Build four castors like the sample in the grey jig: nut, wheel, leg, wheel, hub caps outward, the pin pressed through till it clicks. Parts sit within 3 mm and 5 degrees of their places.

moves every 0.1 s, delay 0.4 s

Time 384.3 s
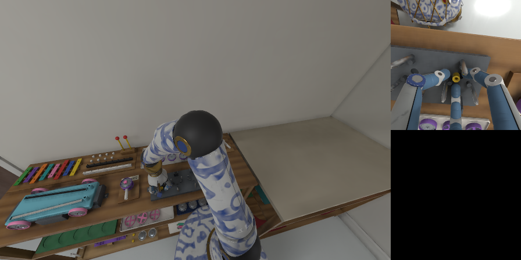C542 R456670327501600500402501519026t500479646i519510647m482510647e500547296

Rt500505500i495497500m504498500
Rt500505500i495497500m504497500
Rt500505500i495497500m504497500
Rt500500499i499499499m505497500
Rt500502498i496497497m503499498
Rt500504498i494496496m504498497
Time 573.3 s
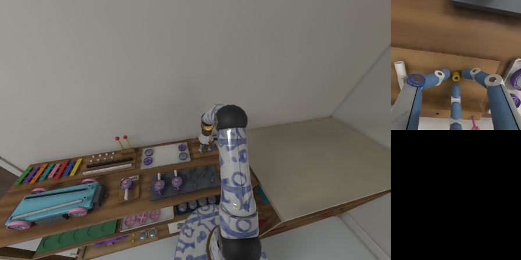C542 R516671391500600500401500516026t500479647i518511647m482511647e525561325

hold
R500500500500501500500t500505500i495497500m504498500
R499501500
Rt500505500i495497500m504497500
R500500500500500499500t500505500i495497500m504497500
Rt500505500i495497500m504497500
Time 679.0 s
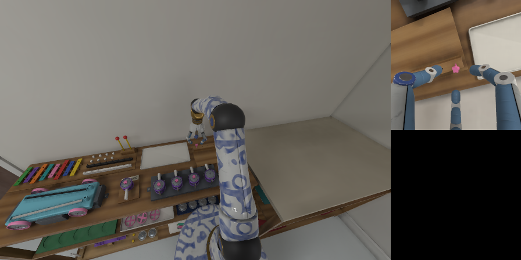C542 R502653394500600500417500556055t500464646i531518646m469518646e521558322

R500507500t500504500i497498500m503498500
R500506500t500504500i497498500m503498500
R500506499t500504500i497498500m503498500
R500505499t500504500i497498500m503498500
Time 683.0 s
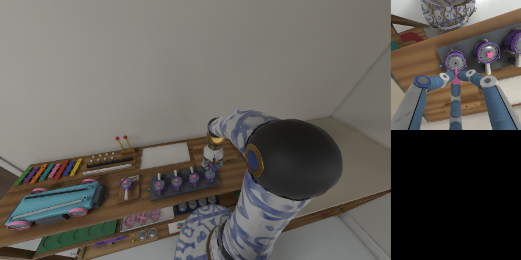C542 R520644341500600500417500556011t500488646i511506646m486508646e528536274

R500502500
R500504500t500506497i489495495m510495495
R500505499
R500506499
R500506500i489494494
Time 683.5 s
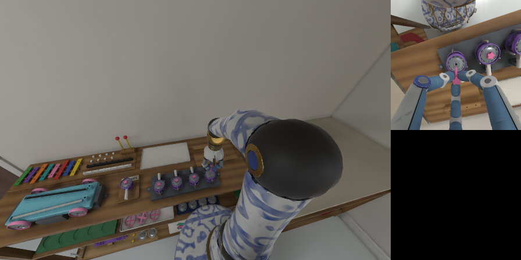C542 R520644341500600500417500556011t500488646i511507646m486508646e528536274

R500505501
R500505500
R500505500
R500505500
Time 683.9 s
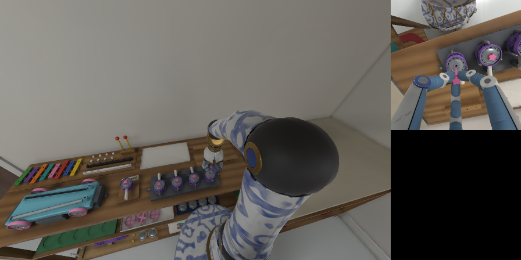C542 R520646341500600500417500556012t500488646i511507646m486508646e528536275

R500506500
R500506500
R500505500
R500505500
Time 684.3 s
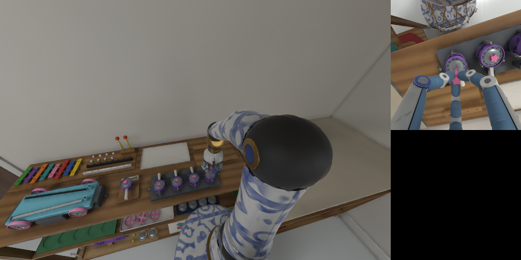C542 R520649341500600500417500556012t500488646i512507646m486508646e528537277

R500505499
R500505500
R500506500t500508496i487494493m512494494
R500508500t500509496i486493492m514493493
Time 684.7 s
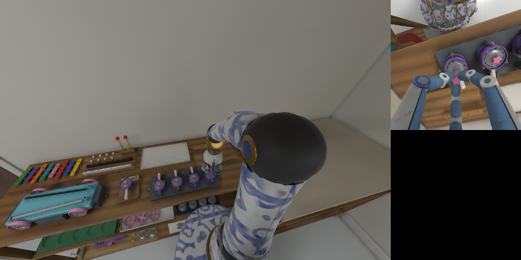C542 R520651341500600500417500556012t500488646i512507646m486508646e528537279

R500508499t500510495i484493491m515492492
R500507499
R500508500
R500509500
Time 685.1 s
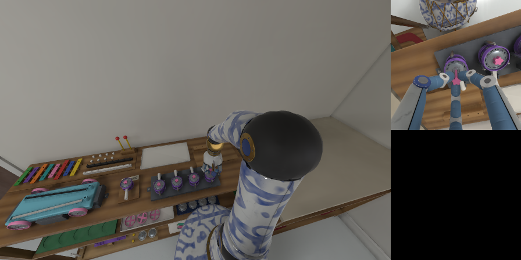C542 R520653341500600500417500556011t500488646i511507646m486508646e528537280

R500511499t500510495i485491491
R500512499
hold
hold
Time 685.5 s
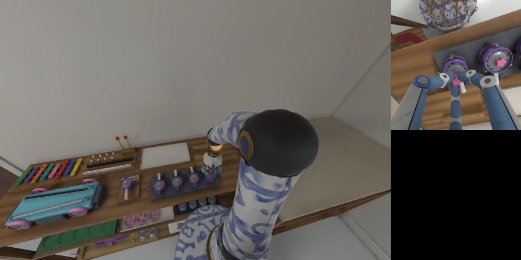C542 R520655341500600500417500556011t500489645i511507646m486508645e528537282

hold
R500502500t500506497i491495495m508496496
R500501500t500501500i499499500m501499500
Rt500499500i501500500m499500500
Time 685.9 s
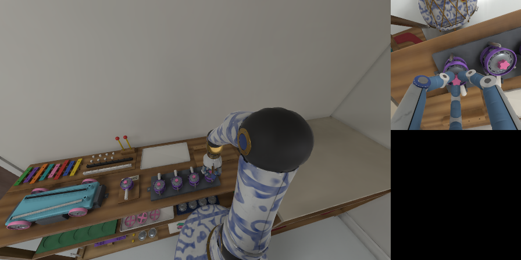C542 R520657341500600500417500556011t500488645i511506646m486508645e528538283

Rt500499500i501501500m499501500
Rt500498500i501501500m499501500
R501500500t500498500i502501500m498501500
R501497500t500493500i506504500m495503500
R500494500t500493500
R500488501t500494501m497502501
R500484502m500500501
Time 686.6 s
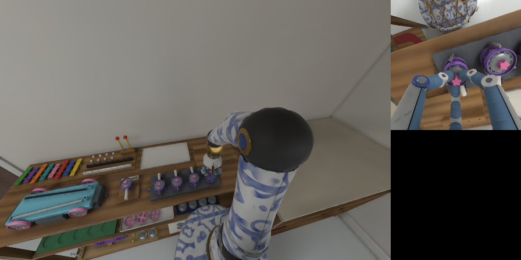C542 R520657340500600500417500556016t500486646i513507646m484509646e528538283

R500489501
Rm501500500
hold
hold
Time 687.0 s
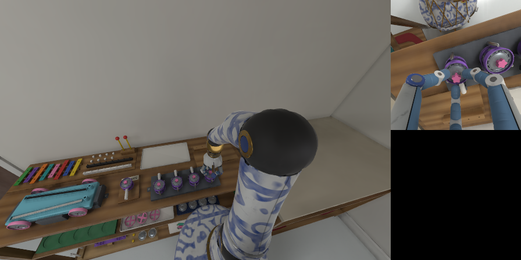C542 R520656340500600500417500556027t500479646i518511646m480511646e528537281

Rt500505500i497498501m504498500
hold
Rt500505500i496498500m504498500
Rt500505500i495497500m505497500
Rt500505500i495497500
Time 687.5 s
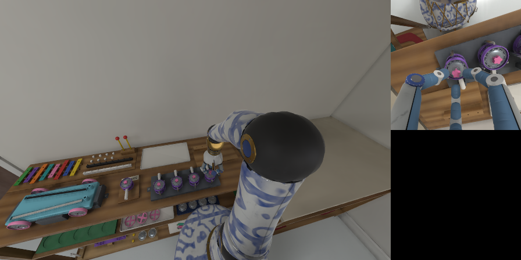C542 R520652341500600500417500556029t500478647i519511646m480511647e528537279

Rt500505500i495497500m505497500
Rt500505500i495497500m505497500
Rt500505500i495497500m505497500
Rt500505500i495497500m505497500
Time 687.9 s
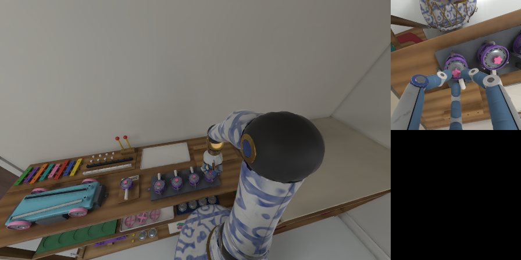C542 R520652341500600500417500556018t500484647i515509647m485509647e528537279

Rt500505500i494497500m505497500
R501502500t500503499i496498498m503498498
R502505500t500505497i493496496m506496496
R502507499t500506497m507496496
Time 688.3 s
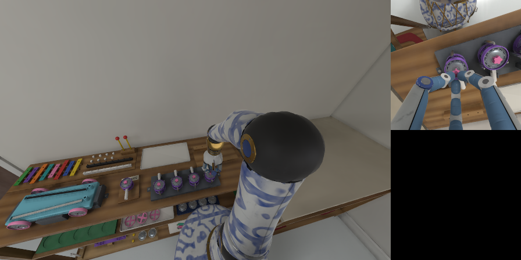C542 R520652341500600500417500556005t500490647i509506647m491505647e528537279

R501508499
R501508499
R501511500
R500512500
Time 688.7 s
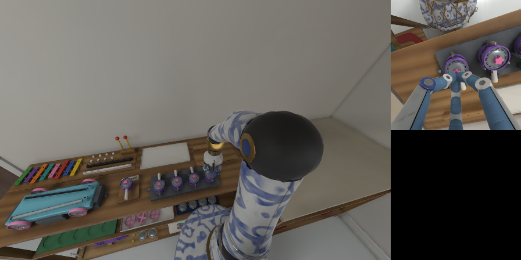C542 R521653341500600500417500556000t500493647i506504647m493504647e528537280

R500512499t500505497m506497497
R500510499
R500510499t500505498
hold
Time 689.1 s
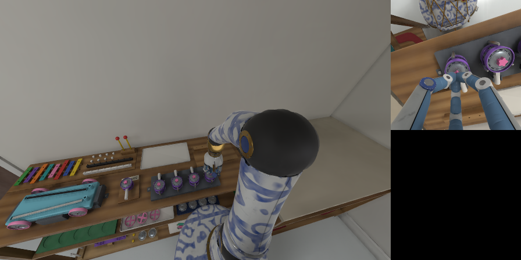C542 R521655341500600500417500556000t500493647i506504647m493504647e528537282

R501510499t500505498i495498498
Rt500512493i486493492m515493492
R501506499t500508495i489495494m511495494
R500498499t500493499i503503499m497503499
R500493502t500481500i520511501m480511501
R501492506500499499500t500478500i525514501m476514501
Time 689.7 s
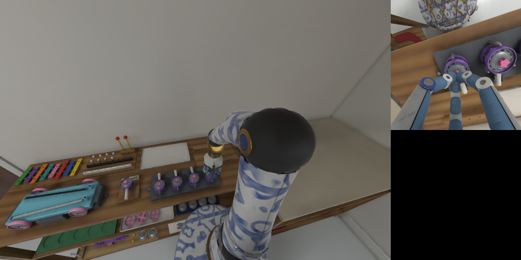C542 R521656341499600501417499556000t500493647i506503646m493503646e528538283

R502494513500498500500t500478500m480512501
R503495521500497500500t500487500
R504497528500495500500
R504498535500494500500m498501500
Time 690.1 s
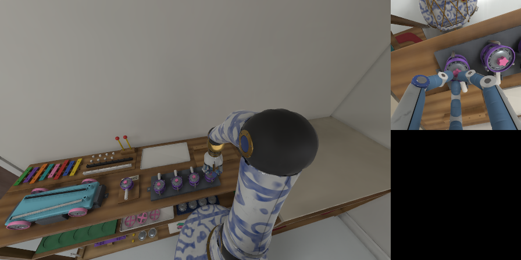C542 R521654342500600500417500556021t500481646i516509646m484509646e528537282

R505499541500494500500
R507501546501493500500
R507503547501493500500
R506504548501493501500
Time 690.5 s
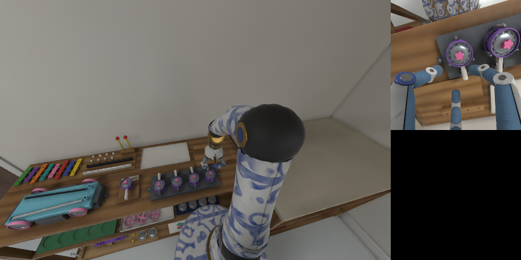C542 R522653352500600500414500551055t500464646i531518647m470518647e529539288

R506505548501493501500
R507508547501493500500
R506511544502493500500
R505514537502494500500
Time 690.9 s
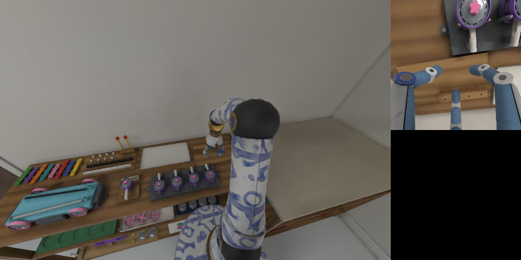C542 R525653372500600499409501541056t500464646i531518647m469518647e530545303

R504515527501496500500
R502515516501498500500
R501511507
R500504502501499500500
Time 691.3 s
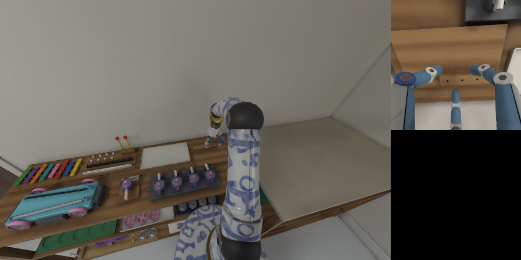C542 R528657392500600499405500531056t500464646i531518647m469518647e532555319

hold
hold
R501509499
R501518499
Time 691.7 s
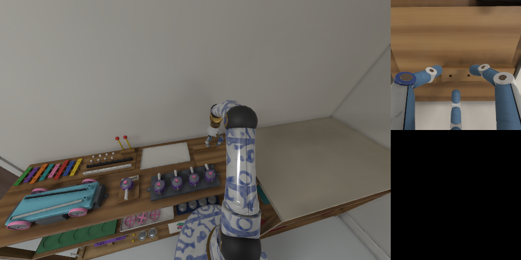C542 R529663398500600500404500528056t500464646i531518647m469518647e533563327

R500518500
R500514500
R500510500
R500506500
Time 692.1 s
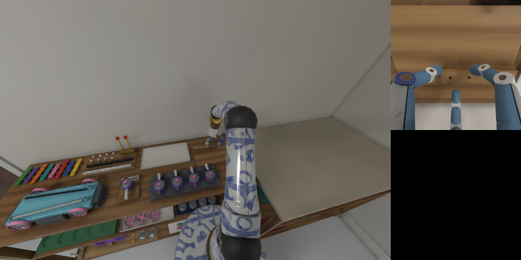C542 R529666398500600500404500528056t500464646i531518647m469518647e533563327

R500503500
hold
hold
Rt500503500i497499500m502498500
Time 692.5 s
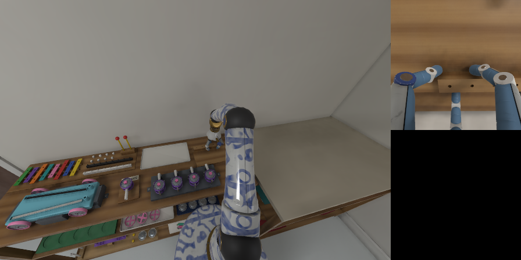C542 R529671398500600500404500528056t500464646i531518647m469518647e533566329

Rt500508500i492496500m507496500
R500500501t500506500i495497500m505497500
Rt500504499i494496498m506497498
Rt500507498i490494497m510494497
Rt500509497i488493496m512493496
R499499501i490496497
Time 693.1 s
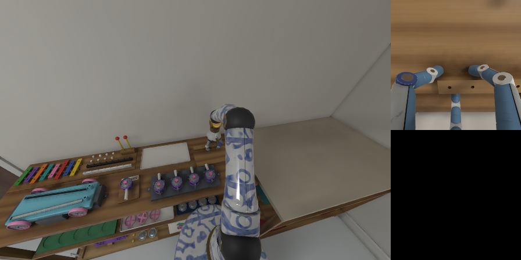C542 R529672398500600500404500528053t500466646i530517647m470517647e533566330

R499499503t500507498m512493495
R498500506500501500500i493501498m513492495
R498500509m512492495
R498499511m511492496
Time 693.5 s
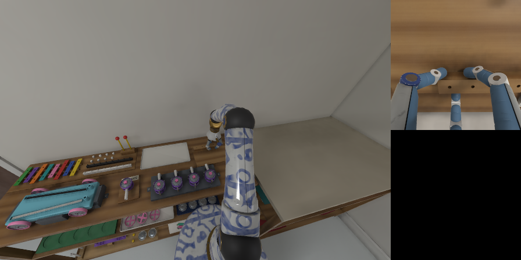C542 R529672399500600500404500528036t500474645i522510645m475514646e533566330

R497500513i492502498
R497500514
R497500514
R497499513t500504499i492503498m511491495
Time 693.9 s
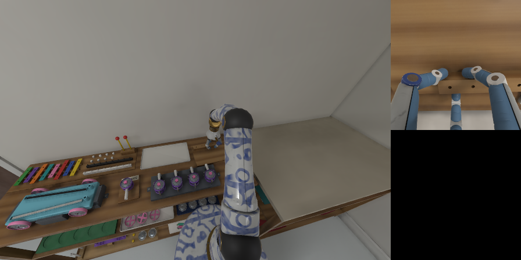C542 R529672401500600500404500528034t500475645i521509645m476515646e533568331

R497500512
R497500512
R498500510
R499500507
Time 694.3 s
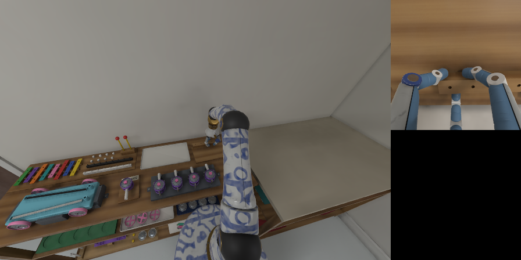C542 R527672407500600500404500528034t500476645i520510645m475515646e532573335

R499500504i492504498m511491495
hold
hold
hold
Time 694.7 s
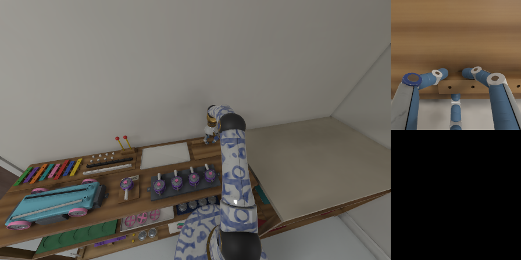C542 R526672412500600500404500528035t500475646i520510645m475514646e531577338

Ri494497497m512494496
Rt500499499i499500499m507497498
Rt500490501i509506501m497502500
Rt500484501i515511502m490506500
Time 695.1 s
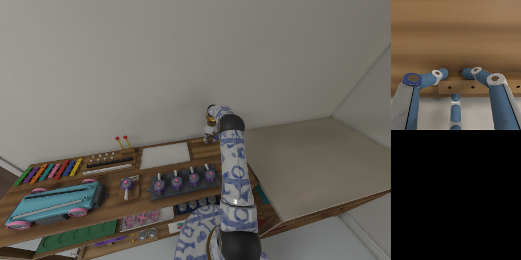C542 R526672413500600500404500528035t500476646i520511645m475514646e531578338

Rt500484501i516511502m489507500
Rt500491500i510507501
Rt500497500i504503500m496502500
Rm499500500
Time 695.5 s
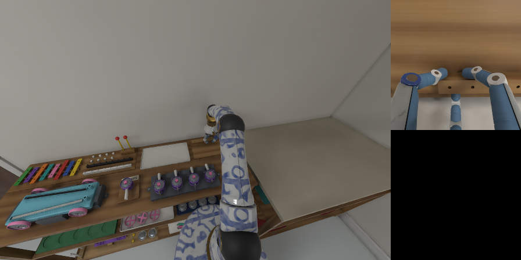C542 R526672413500600500404500528038t500472645i522511645m474515646e531578338

hold
hold
R500499501
R500496501
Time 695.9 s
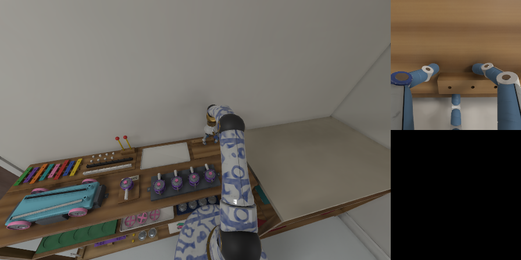C542 R526672413500600500404500528068t500458646i536521647m463521646e531578338

R500492500
R500485499
R500478497
R499468492
R498461487
R497464483
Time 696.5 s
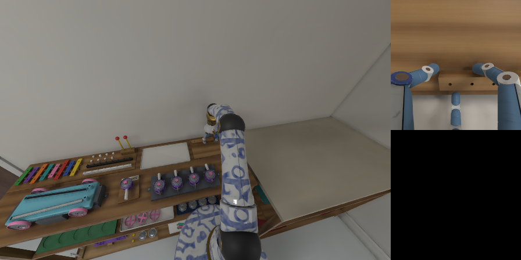C542 R526669413500600500404500528068t500458646i536521647m463521646e531578338

R495470480
R491470472
R488468464
R485467456
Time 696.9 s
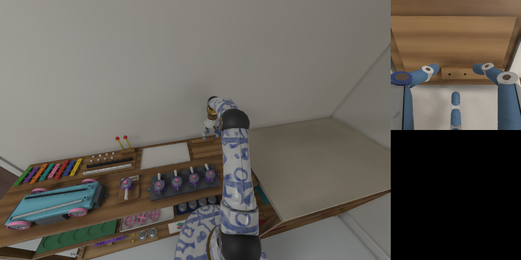C542 R525655409500600501404500529068t500458646i536521647m463521646e531569333

R483468451
R482470448
R482472449
R484478457
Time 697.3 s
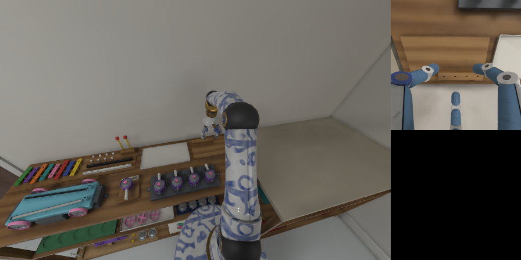C542 R521641395500600501404500529068t500458646i536521647m463521646e530556320

R488485467
R493492482
hold
hold
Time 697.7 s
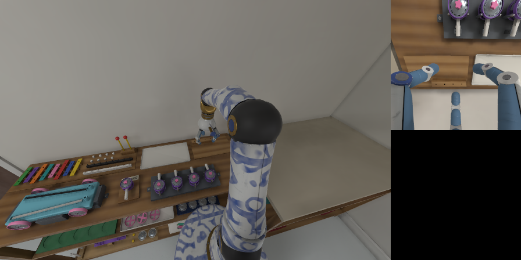C542 R513629374500600502404499529068t500458646i536521647m464521646e528543299

hold
hold
R500500500
R500500500500500499500
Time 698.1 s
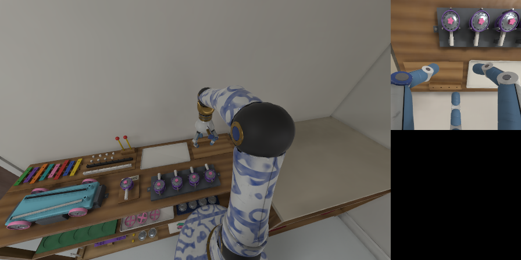C542 R511626367500600501404499529068t500458646i536521647m464521646e527540290

hold
hold
hold
hold
hold
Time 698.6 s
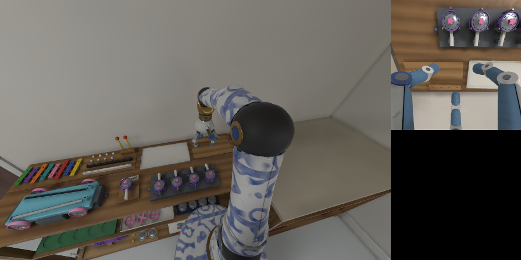C542 R511626367500600500404500529068t500458646i536521647m464521646e527540291

hold
hold
hold
hold
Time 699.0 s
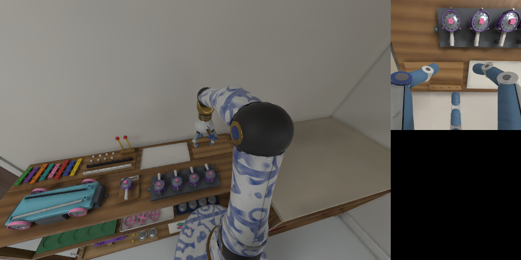C542 R511626367500600500404500529068t500458646i536521647m464521646e527540291

hold
hold
hold
hold
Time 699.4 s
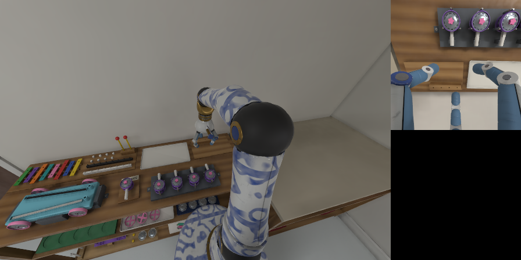C542 R511626367500600500404500529068t500458646i536521647m464521646e527540291

done
